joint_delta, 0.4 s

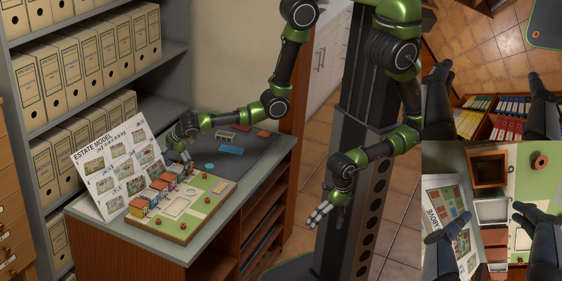R joints 19 4 82 -30 -57 -130, 501 -415 882, 1 0 -100, -51 86 -1, 71, tips 0 -45 145, 12 44 147, -12 44 147. L joints -3 -41 125 0 -99 3, 236 216 923, 43 0 -90, -90 1 -43, 126, tips 0 75 145, 12 -74 147, -12 -74 147. Torso joints 792. Base. Camera 1261 1211 2095, -42 -74 -52, -87 49 0

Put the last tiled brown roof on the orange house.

R539434624441349642501t500499500i500501500m500501500 L499500500500500501500 B500500500
